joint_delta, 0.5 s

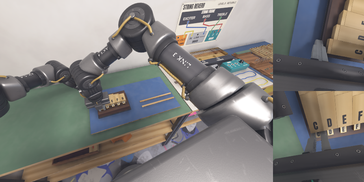R joints 105 -7 -123 93 -57 6 16, 502 8 71, 13 -1 -99, -11 -99 0, 14. L joints 88 8 -110 62 -47 24 -123, 619 -1 47, -4 -48 -88, -99 10 -1, 0. Torso joints 761. Base. Camera 120 -33 604, 59 -27 -76, -42 -91 0

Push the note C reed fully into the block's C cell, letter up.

R501501502502498500500512 L501495498491496510499501 B500500500
